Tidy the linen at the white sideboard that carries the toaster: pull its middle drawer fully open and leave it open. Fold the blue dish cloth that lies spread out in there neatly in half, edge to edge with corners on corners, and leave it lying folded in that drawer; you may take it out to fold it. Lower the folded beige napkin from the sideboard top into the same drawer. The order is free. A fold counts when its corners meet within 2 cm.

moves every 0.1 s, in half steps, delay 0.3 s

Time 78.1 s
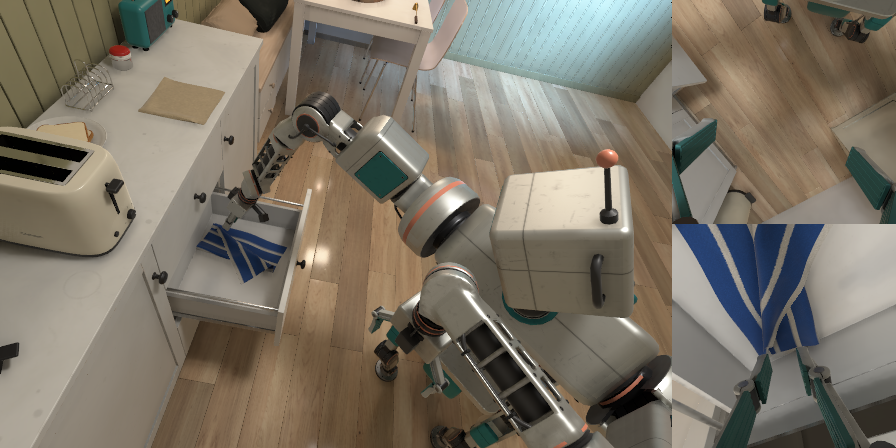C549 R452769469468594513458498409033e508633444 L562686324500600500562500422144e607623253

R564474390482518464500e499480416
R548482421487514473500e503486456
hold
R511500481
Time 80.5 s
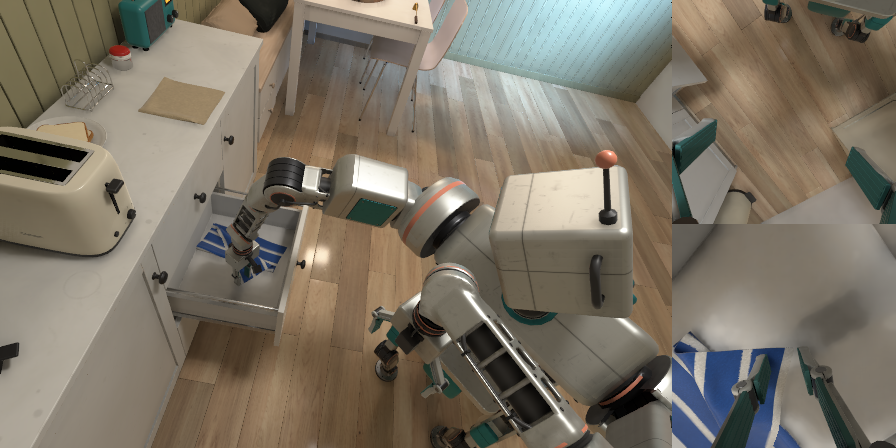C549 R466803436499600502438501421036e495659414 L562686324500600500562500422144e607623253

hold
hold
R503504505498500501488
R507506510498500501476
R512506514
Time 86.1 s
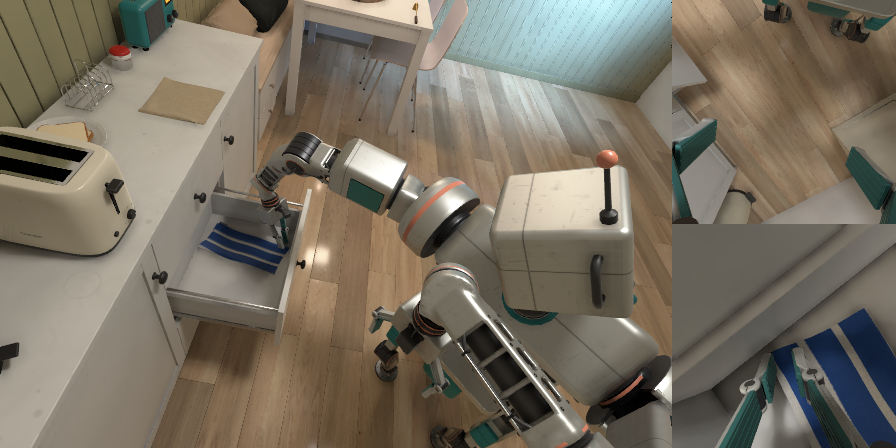C549 R497795476533592478445500416022e505668451 L562686324500600500562500422144e607623253

hold
hold
hold
hold
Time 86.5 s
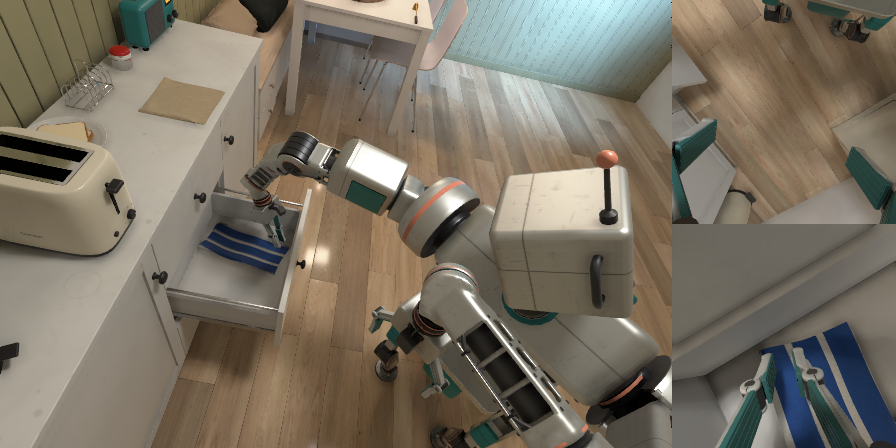C549 R494790472538591481456500410022e502663445 L562686324500600500562500422144e607623253

hold
R471498501507498514500
R441496502511496528500
R418494500517494539500
R412494503518494540500
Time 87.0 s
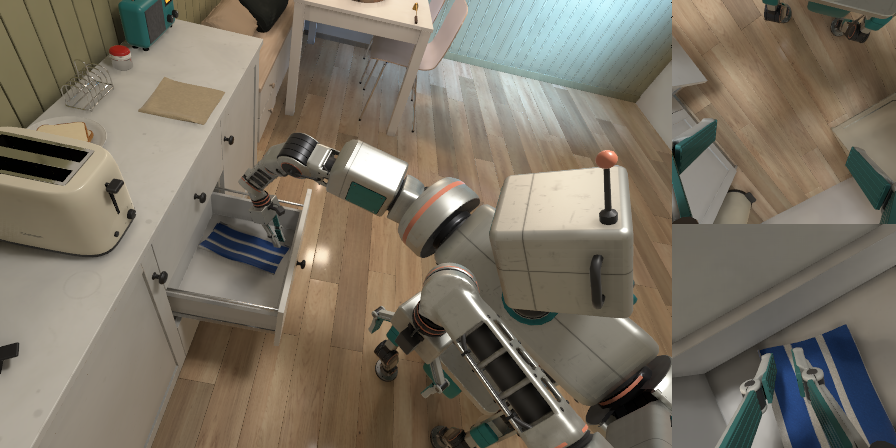C549 R493790471539590482458500409022e502664444 L562686324500600500562500422144e607623253

R411496504518494542500
R411498504518492542500
R409502505518492542500
R407506506517494543500
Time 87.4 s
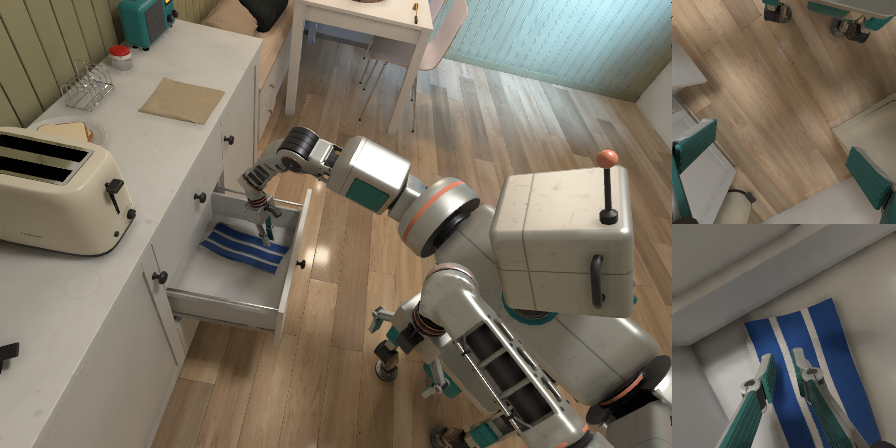C549 R482789471523597490460499408022e502657443 L562686324500600500562500422144e607623253

R402510506517494543500
R402516506515494544500
R400520505515492544500
R401522506515494544500
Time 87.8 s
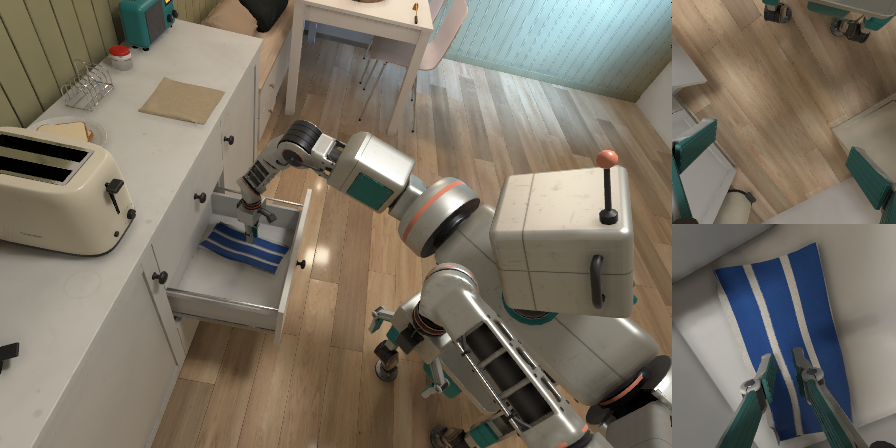C549 R467789472499600500464500407022e502653442 L562686324500600500562500422144e607623253

R405526506515494544500
R414530507513494540500
R436542507510496529500
R459550507
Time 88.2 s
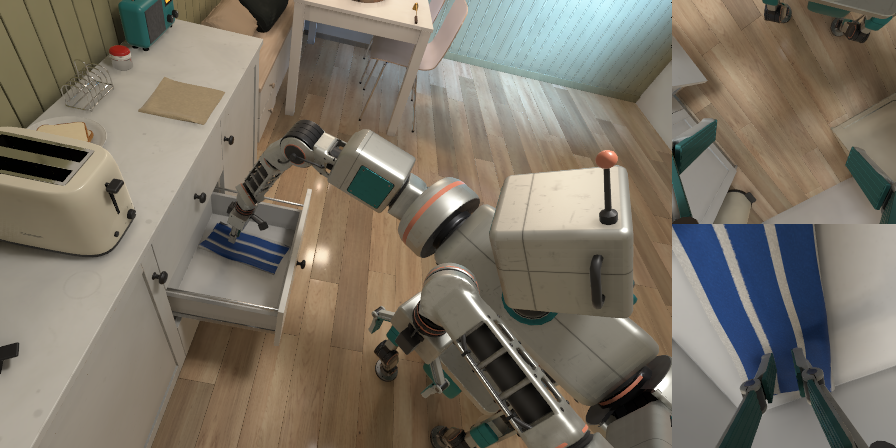C549 R451792473475596508468500405022e504656447 L562686324500600500562500422144e607623253

R481544507
R495532503
R497516499499498503500
R496506491499496503500
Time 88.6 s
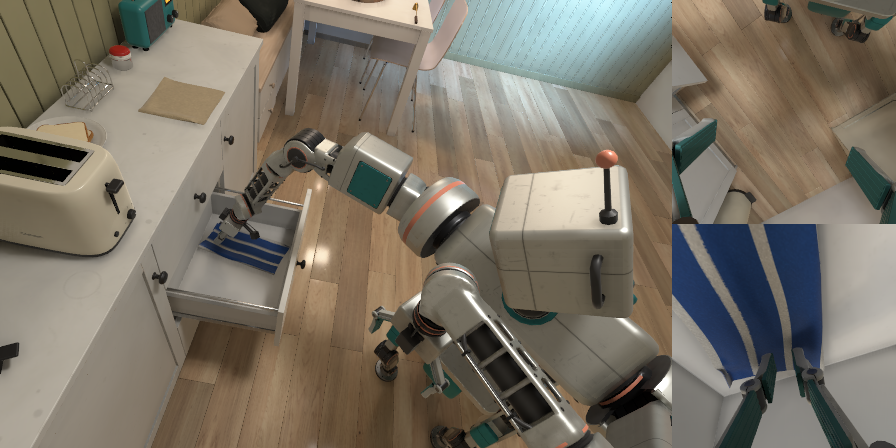C549 R439799474458590513470500405022e506666452 L562686324500600500562500422144e607623253

R495502489500494500500
R495502485500492500500
R497498488
R497492495
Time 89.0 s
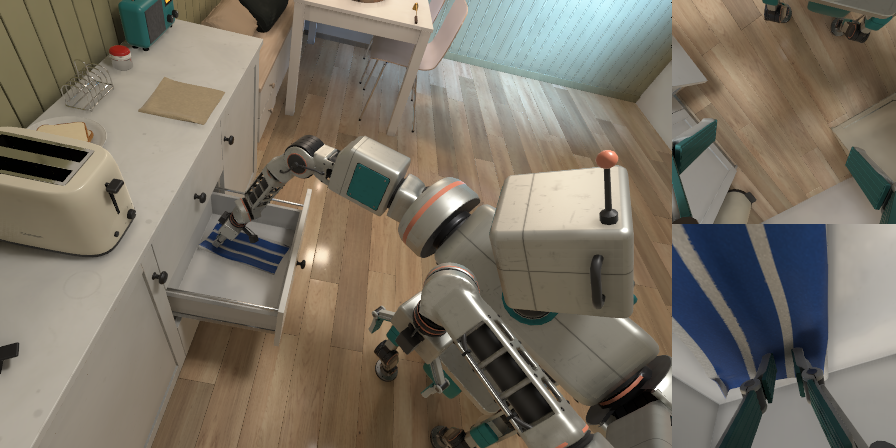C549 R438802474457589513471500404022e506671453 L562686324500600500562500422144e607623253

R501468506
R505444520
R509434551501502506500
R511442577503506510500
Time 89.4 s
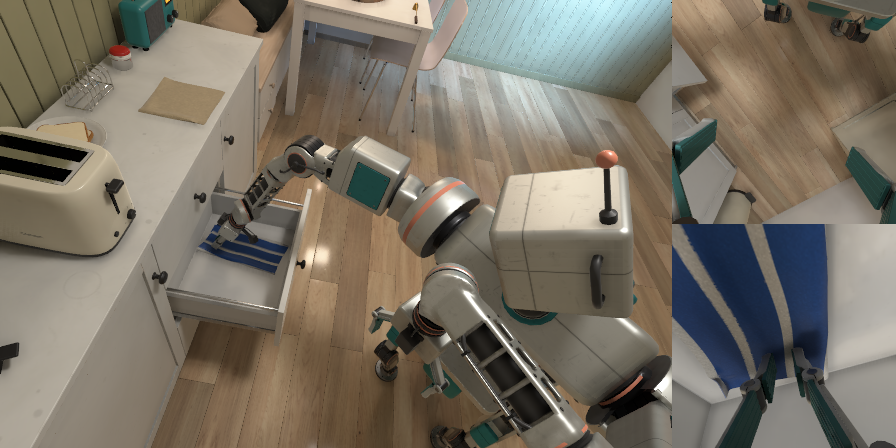C549 R437802472456589512474500403022e506671453 L562686324500600500562500422144e607623253

R512466570
hold
hold
R500500504501500502500
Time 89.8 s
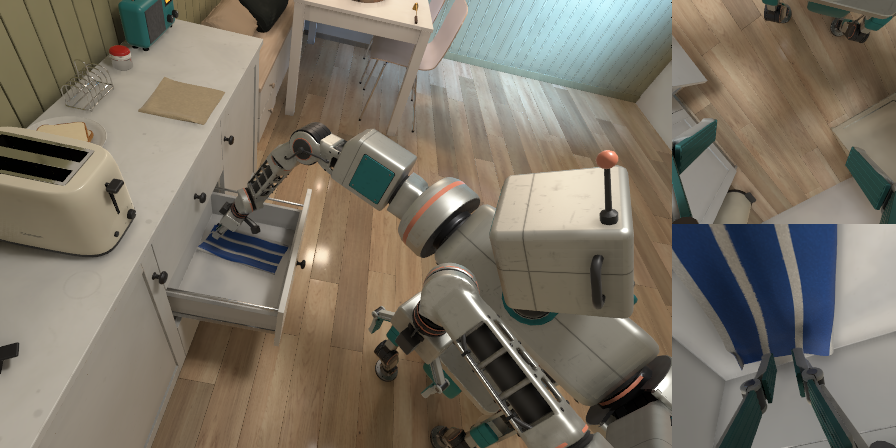C549 R438792479454588513473500404022e510662460 L562686324500600500562500422144e607623253

hold
hold
R500500500
R489504505
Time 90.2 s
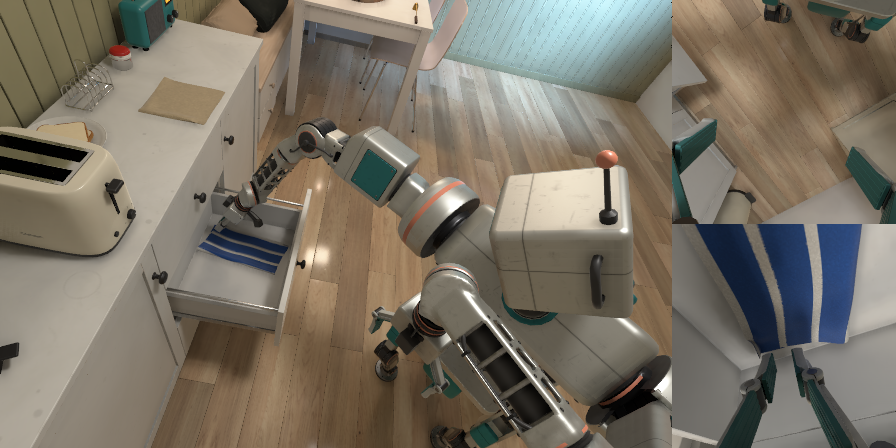C549 R439791484453587514472500404022e513662463 L562686324500600500562500422144e607623253

R469512513504500498500
R450522520
R447534519505500497500
R456542519
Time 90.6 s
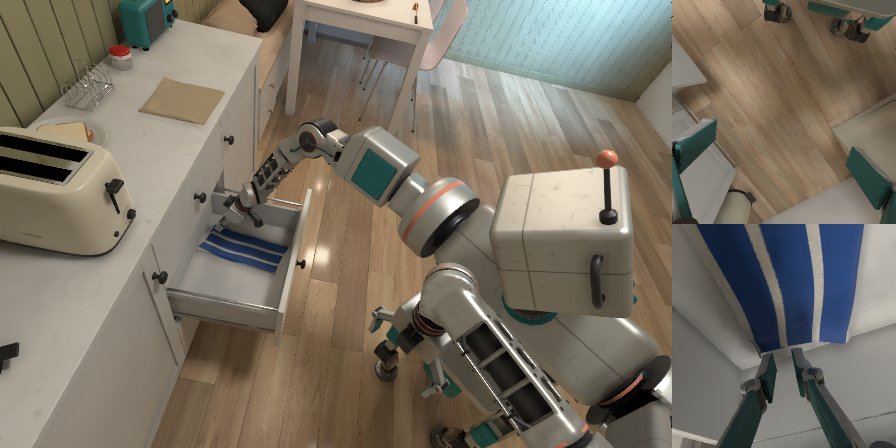C549 R439791484452587514472500404022e513662464 L562686324500600500562500422144e607623253

R473548513
R487548511
R497538508
R500524504501500502513
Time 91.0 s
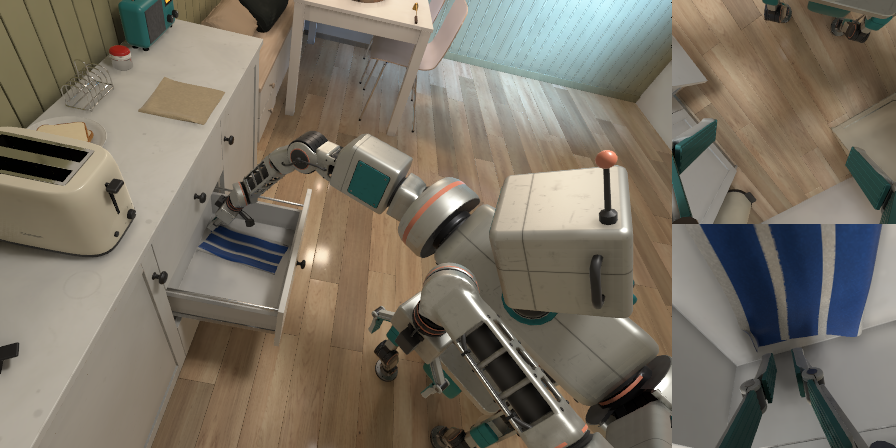C549 R431795487454587516472503404022e508671456 L562686324500600500562500422144e607623253

R504512507
R505504511501500502525
R506504517
R505506515500500500523
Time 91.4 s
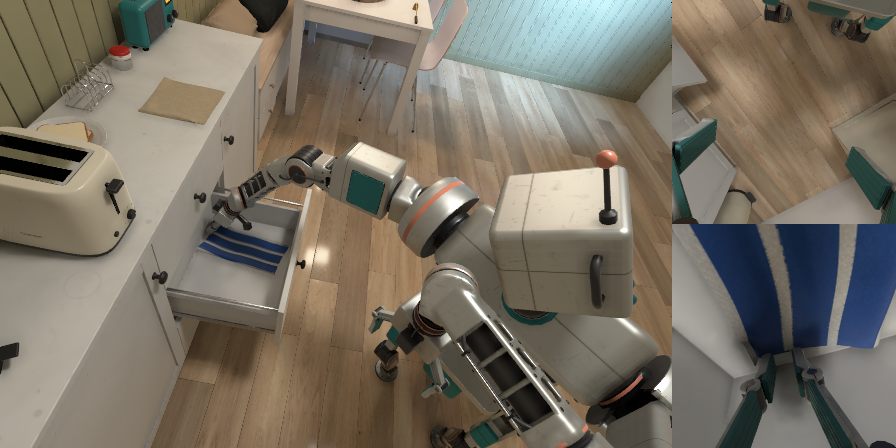C549 R429802489454587516472503404022e508680454 L562686324500600500562500422144e607623253

R506506517
R505506515
R506504513
R504500509
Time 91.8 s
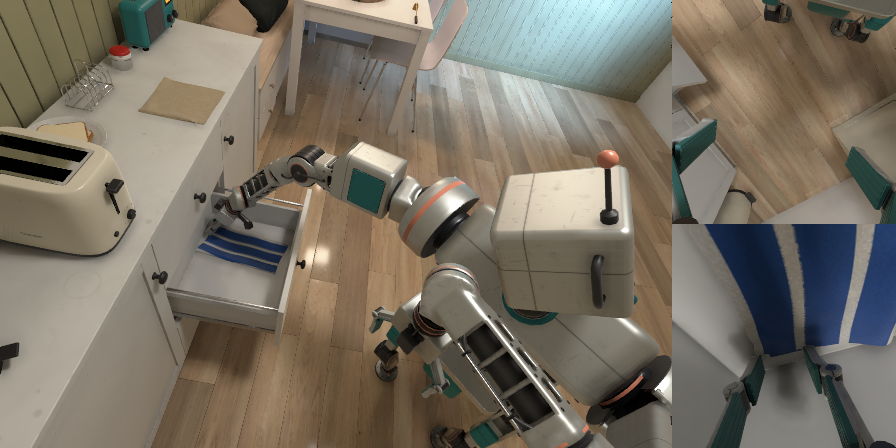C549 R430802491453586517472503404058e509681456 L562686324500600500562500422144e607623253

R503484505
R502464504
R508448498500500500497
R520444495499500498497
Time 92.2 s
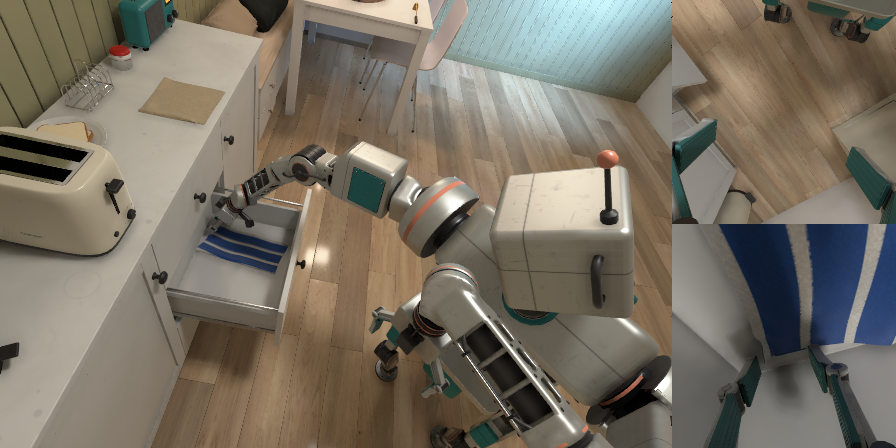C549 R430802493452586516472502404060e510681457 L562686324500600500562500422144e607624253

R528448493497500499500
R531450491
R535450490497500499500
R537450484497500499500
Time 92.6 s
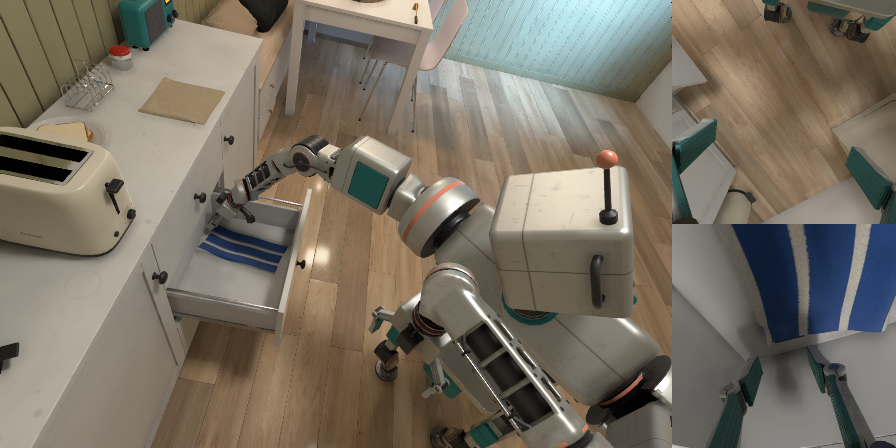C549 R432795493453587516472503404056e510673460 L562686324500600500562500422144e607623253

R539450485496500497500
R541450484496500495497
R550446480493502486500
R563442474489504474495e485410452
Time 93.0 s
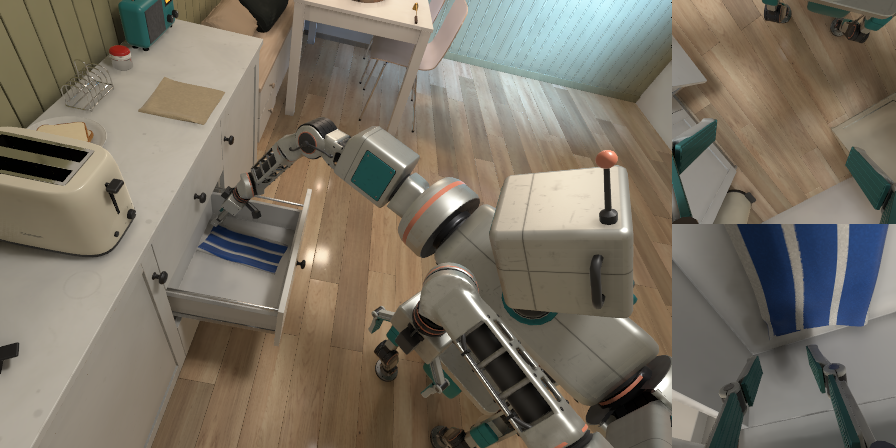C549 R437787491453587515472501404056e513660464 L562686324500600500562500422144e607623253

R574438468489504463500e472408425
R580438463488504457500e470414412
R583440461487504455500
R586442458486504453497
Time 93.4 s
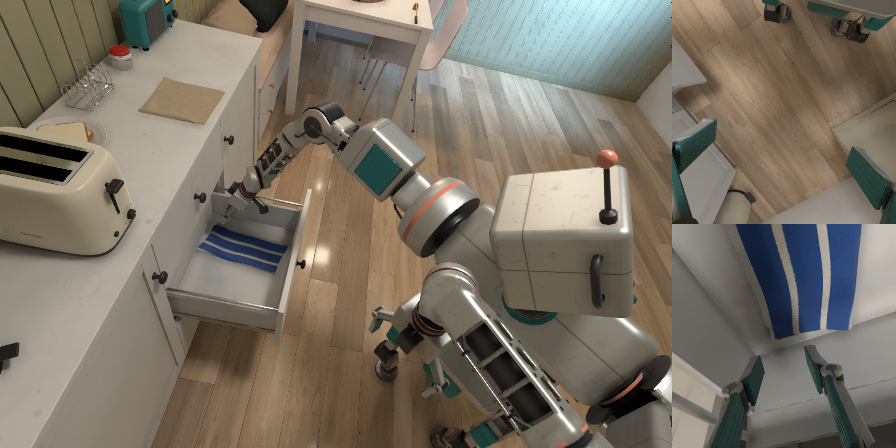C549 R445778488458590512472500404051e514648463 L562686324500600500562500422144e607623253

R584442459486504453500
R583442457486504453500
R583442457486504453500
R581444456485502456500
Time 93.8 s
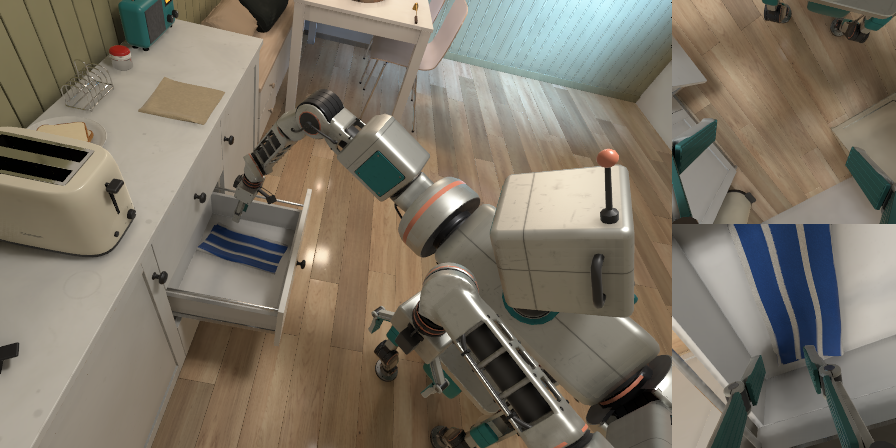C549 R459768482480598506470499405048e511634450 L562686324500600500562500422144e607623253

R560458468490502467500
R535478481495502480497
R513494491497500490500
hold
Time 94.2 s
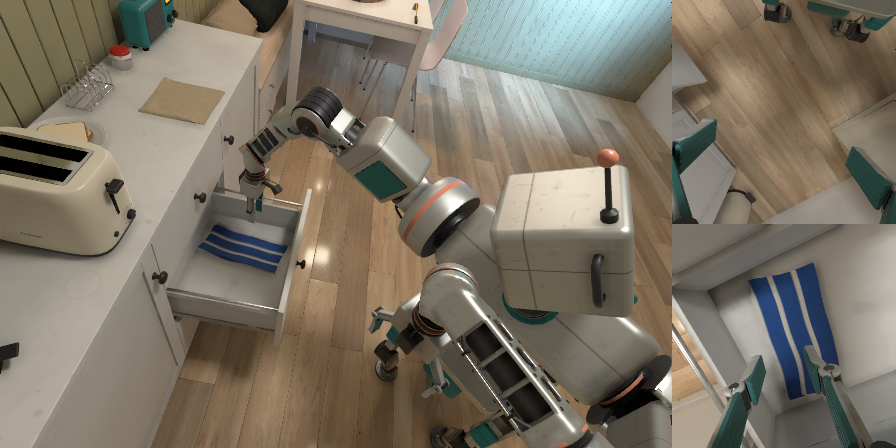C549 R473758475505600498467500405048e509628440 L562686324500600500562500422144e607623253

hold
R499500498
hold
hold
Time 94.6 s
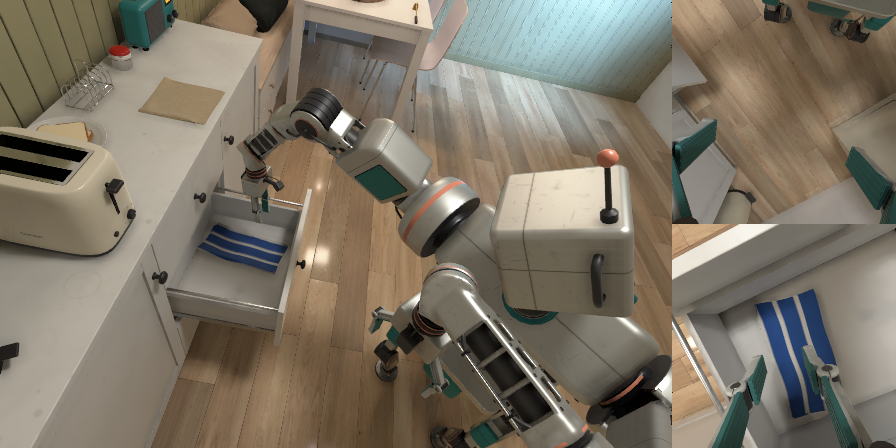C549 R477755473513599496467500406045e508627437 L562686324500600500562500422144e607623253

R473518513504498513500
R449538527507496528495
R430552539510496539500
R423556542512494543492
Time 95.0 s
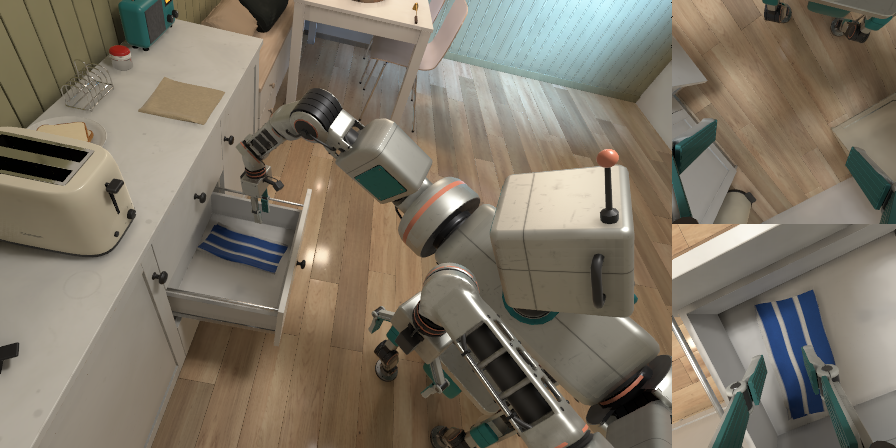C549 R477755473513599495467500406045e508627437 L562686324500600500562500422144e607623253

R420554541513494545500
R419554544514494547500
R419556544514496547500
R421556543514496547495
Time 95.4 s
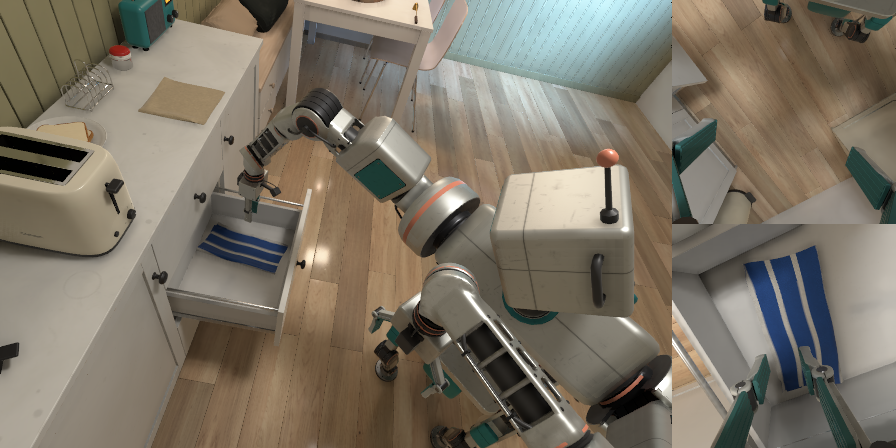C549 R466764478493600501470499405037e509630443 L562686324500600500562500422144e607623253

R422558541514496547500
R425558539513494545500
R439556530510496533500
R453550523
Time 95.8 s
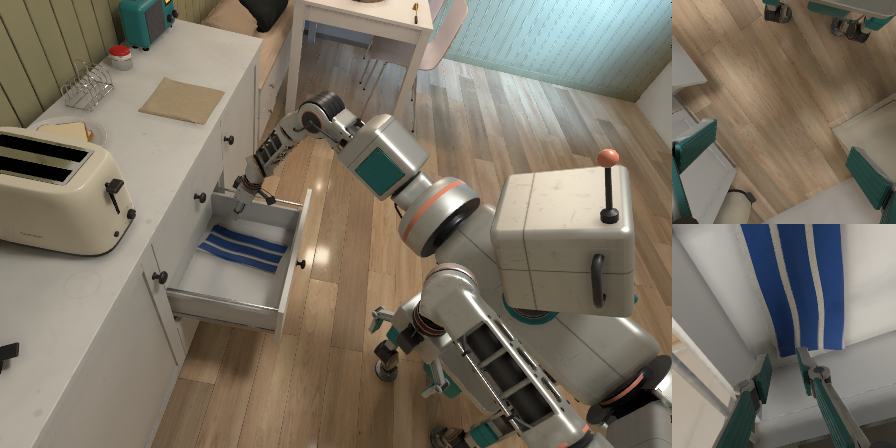C549 R452773486468595508473499404032e512639456 L562686324500600500562500422144e607623253

R462544519
R469542518502500504500
R470542517
R476544514
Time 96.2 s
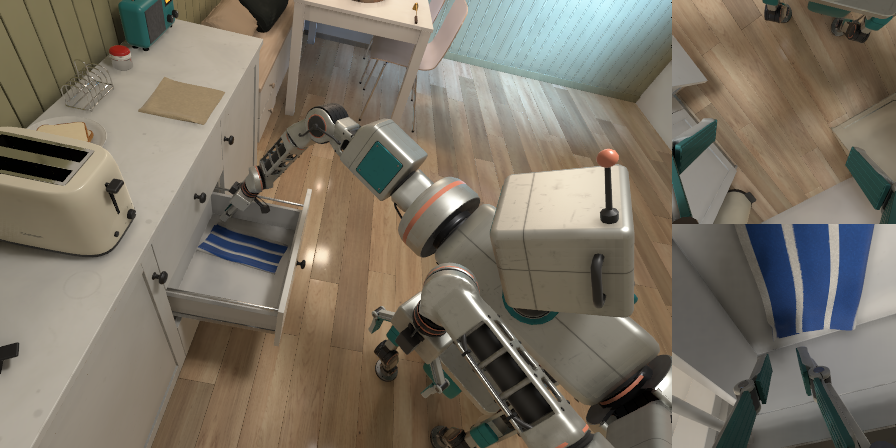C549 R443782491453588511476500403032e518653469 L562686324500600500562500422144e607623253

R478542513
R481542511
R481542511
R485546510
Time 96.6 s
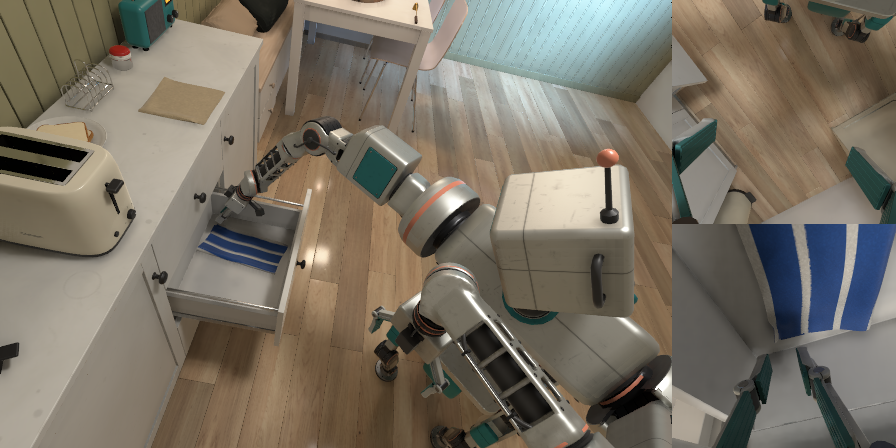C549 R438789493452587512476500403032e516663467 L562686324500600500562500422144e607623253

R489554505
R496548502
R501532502
hold
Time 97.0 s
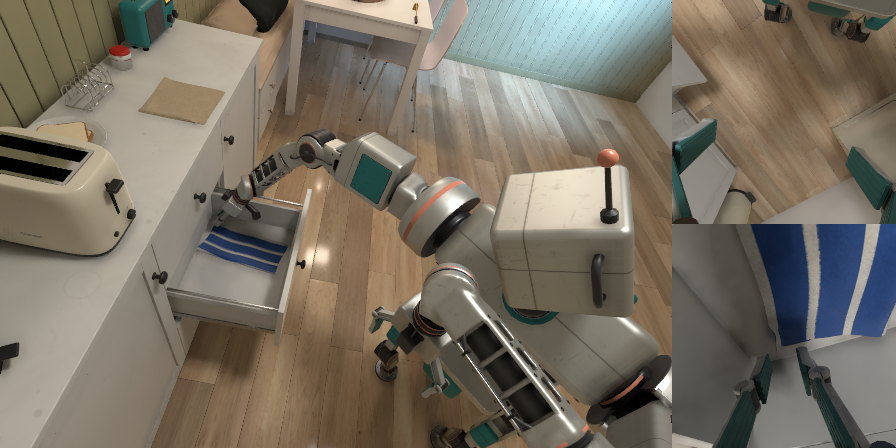C549 R435796495452587512476500403032e514672465 L562686324500600500562500422144e607623253

hold
R500502500500500500484
hold
hold
